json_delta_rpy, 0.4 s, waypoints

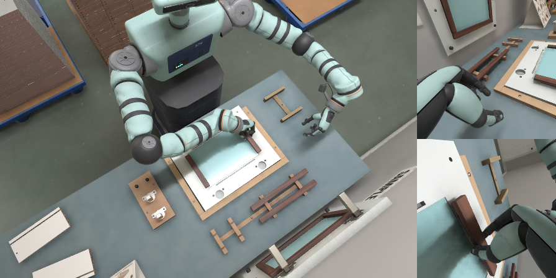R 460 57 38, 43 1 -90, -2 100 0, 8, tips 14 24 105, 13 52 105, 6 38 52. L 571 233 110, -33 -48 -81, -83 56 0, 18, tips 13 -18 104, 13 -61 105, 5 -37 62. Base. Camera 681 -288 1027, -29 19 -94, 55 83 0

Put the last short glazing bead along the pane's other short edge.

{"right": {"position": {"x": -0.6, "y": 0.5, "z": -6.3}, "grip": 0.00, "thumb": {"thumb_x": 1.3, "thumb_y": 14.1, "thumb_z": -4.0}, "index": {"index_x": 2.3, "index_y": -13.9, "index_z": -5.0}, "middle": {"middle_x": 0.0, "middle_y": 0.0, "middle_z": -0.1}}, "left": {"position": {"x": 0.1, "y": -0.1, "z": 0.0}, "thumb": {"thumb_x": -0.1, "thumb_y": 0.1, "thumb_z": 0.1}, "index": {"index_x": -0.2, "index_y": -0.2, "index_z": 0.0}, "middle": {"middle_x": 0.0, "middle_y": 0.0, "middle_z": 0.3}}, "base": {"forward": -0.1, "left": -0.2, "turn_left": 0.0}}
